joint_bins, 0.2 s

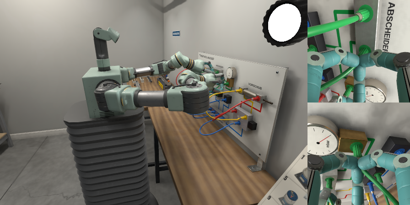R joints 96 38 -92 118 42 -78 -56, 631 -92 346, 94 24 -24, -29 24 -93, 1, tips 0 -8 134, 9 3 130, -7 2 131. L joints 90 15 -71 104 68 -120 -38, 634 25 385, 93 1 -38, 33 47 82, 0, tips 0 8 133, 8 -3 131, -7 -3 131. Torso joints 395. Base. Camera 96 -955 610, 16 92 -35, 98 -18 -4

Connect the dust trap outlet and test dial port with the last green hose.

130 131 130 145 135 110 138 40 128 128 128 128 128 128 128 128 128 130 129 129 144 143 106 147 40 128 128 128 128 128 128 128 128 128 128 128 128 128
